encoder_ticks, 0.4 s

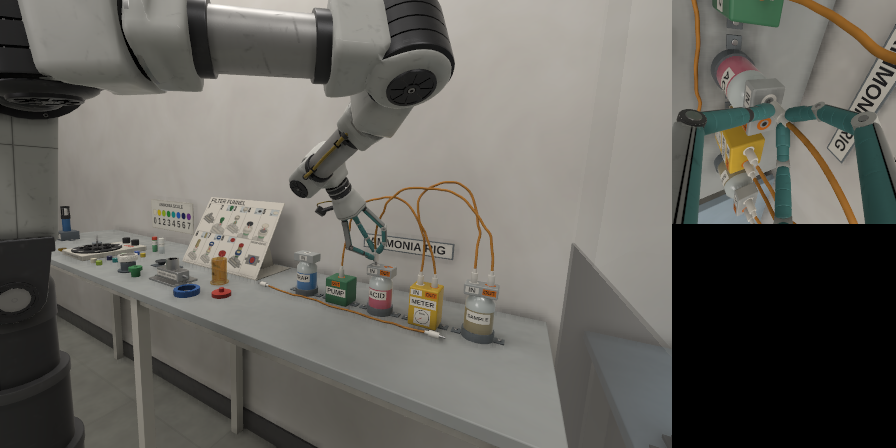R joints 98 45 -121 115 42 -67 100, 682 -207 169, 60 -14 -79, 77 -17 62, 11, tips 0 -18 200, 8 3 196, -8 3 196. Torso joints 448. Base. Camera -36 -650 358, 77 62 -14, 63 -77 3
3167,2557,676,3360,2530,1285,3189,11,0,-18,200,8,3,196,-8,3,196,448,0,0,2048

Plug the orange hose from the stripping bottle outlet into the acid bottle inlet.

3144,2555,672,3353,2505,1291,3201,0,0,-18,199,-1,1,193,0,2,193,448,0,0,2048
